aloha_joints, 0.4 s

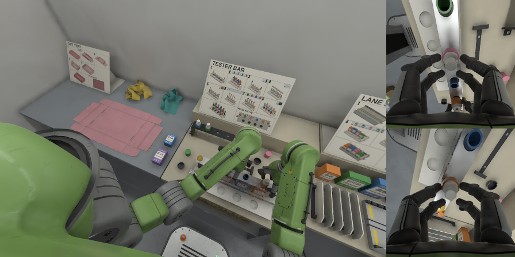R joints -3 -18 52 78 120 148 97, 450 -177 146, 0 0 -100, 90 44 0, 33, tips 18 -24 147, 18 25 147, -18 19 145, -18 -19 145. L joints -31 -7 48 69 56 -143 -102, 441 -20 147, 0 0 -100, 99 -15 0, 36, tips 18 25 147, 18 -26 147, -18 -19 145, -18 20 145. Torso joints 807. Base. Camera 101 29 846, 55 24 -80, 40 -92 0
[-0.542, -0.114, 0.846, 1.198, 0.975, -2.489, -1.774, 0.28, 0.018, 0.025, 0.147, 0.018, -0.026, 0.147, -0.018, -0.019, 0.145, -0.018, 0.020, 0.145, -0.054, -0.306, 0.904, 1.367, 2.097, 2.581, 1.694, 0.26, 0.018, -0.024, 0.147, 0.018, 0.025, 0.147, -0.018, 0.019, 0.145, -0.018, -0.019, 0.145, 0.807, 0.000, 0.000, 0.000]

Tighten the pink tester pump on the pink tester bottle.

[-0.515, -0.093, 0.874, 1.110, 0.919, -2.415, -0.952, 0.26, 0.018, 0.025, 0.146, 0.018, -0.025, 0.147, -0.018, -0.024, 0.146, -0.018, 0.024, 0.146, -0.087, -0.333, 1.012, 1.230, 2.199, 2.448, 0.915, 0.26, 0.018, -0.024, 0.147, 0.018, 0.024, 0.147, -0.018, 0.024, 0.146, -0.018, -0.023, 0.146, 0.813, 0.000, 0.000, 0.000]
